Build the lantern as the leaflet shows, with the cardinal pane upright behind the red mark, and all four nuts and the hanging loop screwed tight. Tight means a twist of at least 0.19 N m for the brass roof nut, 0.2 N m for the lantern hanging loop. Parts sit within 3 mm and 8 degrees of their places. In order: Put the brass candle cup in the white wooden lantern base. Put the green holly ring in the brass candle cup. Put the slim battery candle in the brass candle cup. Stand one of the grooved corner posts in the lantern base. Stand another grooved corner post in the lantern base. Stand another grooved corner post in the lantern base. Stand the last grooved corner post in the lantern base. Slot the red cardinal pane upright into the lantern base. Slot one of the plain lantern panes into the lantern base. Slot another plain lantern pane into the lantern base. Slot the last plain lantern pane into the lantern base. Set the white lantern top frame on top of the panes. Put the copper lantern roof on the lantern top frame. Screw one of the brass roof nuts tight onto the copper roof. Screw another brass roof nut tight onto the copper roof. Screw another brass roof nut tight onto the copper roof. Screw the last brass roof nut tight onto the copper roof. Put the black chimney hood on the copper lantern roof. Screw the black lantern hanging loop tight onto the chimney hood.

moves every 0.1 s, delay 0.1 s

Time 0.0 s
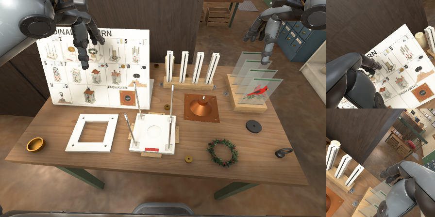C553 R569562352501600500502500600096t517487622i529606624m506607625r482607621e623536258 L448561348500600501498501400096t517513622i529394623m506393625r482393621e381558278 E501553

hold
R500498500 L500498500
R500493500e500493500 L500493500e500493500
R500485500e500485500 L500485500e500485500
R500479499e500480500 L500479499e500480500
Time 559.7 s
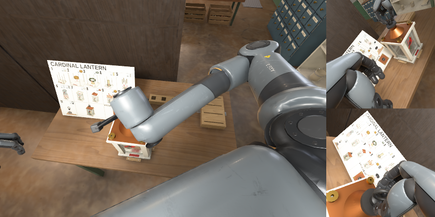C558 R467616319499600502456498590018t513529623i525561624m506566625r486543556e564567330 L390607278499600500439499421044t517484623i526423625m506423625r487460566e386529181 E477557

R501501499500465500500t502489501i501514501m500510500r500499505
R501500499500462500500t503491501i501516501m500507500r500499505
R501500499500461500500t503494501i501508501r500499505
R500500499499461501500t502498500r500499505e520471495
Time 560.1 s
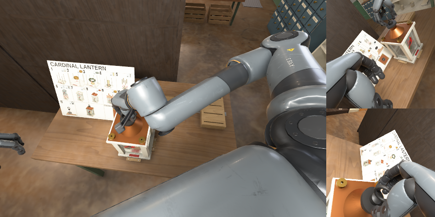C558 R467617319500600502413499550040t515519624i526577625m506575625r487542561e576558328 L390607278499600500439499421044t517484623i526423625m506423625r487460566e386529181 E477557

R500500500499461501500r500499504
R500499500499461500500t501500500i500499500r500499504
R500500500499463500500
R500501500499467501500
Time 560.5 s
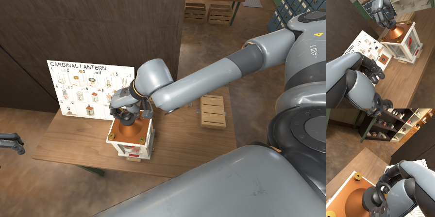C558 R468617318499600501400499502040t516518624i526575625m506575625r487541566e578545328 L390607278499600500439499421044t517484623i526423625m506423625r487460566e386529181 E477557

R500501500499478501500
R499500500500490501500
R500500500500496500500
hold
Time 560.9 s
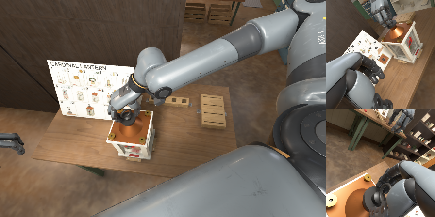C558 R467617318498600501403498474040t516518624i526575625m506575625r487540567e575541329 L390607278499600500439499421044t517484623i526423625m506423625r487460566e386529181 E477557

hold
hold
Rt500503500i500497500m500497500
R500500499t500505500i499494500m500494500
Rt500505500
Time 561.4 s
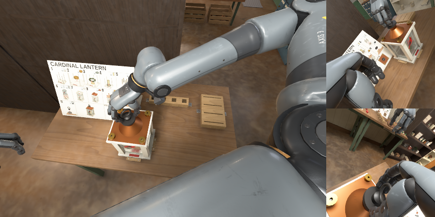C558 R467617318498600500404498474036t517520624i526573625m506572625r487540567e575541329 L390607278499600500439499421044t517484623i526423625m506423625r487460566e386529181 E477557

Rt500505500i499494500m500494500
R501500500499501500500t500504500i499494500m500494500
Rt500504500i499494500m500494500
R500500500500503500500t500504500i499494500m500494500
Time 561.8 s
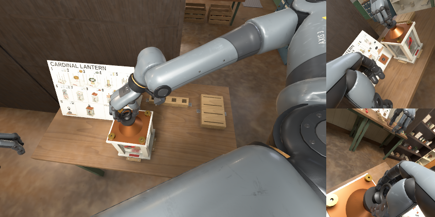C558 R467617318498600499403498475024t517526624i525566625m506566625r487540567e575541329 L390607278499600500439499421044t517484623i526423625m506423625r487460566e386529181 E477557

R500500500500505500500t500505500i500499500m500500499
R501500500500511500500t500505500m500501499
R502500501500517500500t501506498i500494498m500495498
R501500501500522500500t502520493i499486496m500486495r500500498
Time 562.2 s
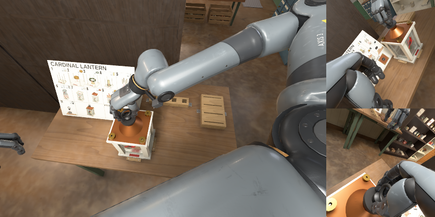C558 R468617318499600500400499490020t516530624i525565625m506566625r487540567e578544328 L390607278499600500439499421044t517484623i526423625m506423625r487460566e386529181 E477557

R500500501500525500500t503527489i498481494m500481493r500500497
R500500501501527500500t504529488i498480493m500482492
R501500501501527500500t507533485i498480492m500481491r500500497
R501500502500523501500t509536483i498479492m500479490r500500497
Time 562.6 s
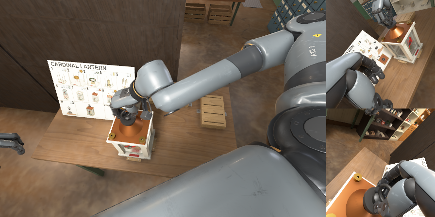C558 R467617318499600501404499528014t513532623i525561624m506563625r487540564e579553327 L390607279499600500439500421044t517484623i526423625m506423625r487460566e386529181 E477557

R502501503500518501500e497511500
R502503502500511500500t508527488i499482492m500482491r500500497
R502503503t509523490i499484493m500483492
hold
